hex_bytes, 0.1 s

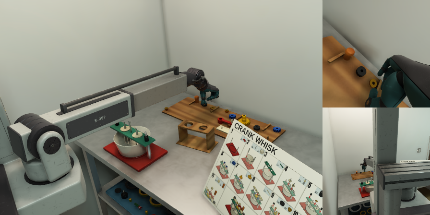R 156 793 1493, 1 100 0, 67 0 75, 17, tips 17 23 104, 17 73 105, 7 36 87, -8 31 78, -18 32 71. Base. Camera 1701, -5 47 88, 99 11 0

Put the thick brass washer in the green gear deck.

7DF8488148038097CDD00800800800800800800800800800800800800800800800800800800
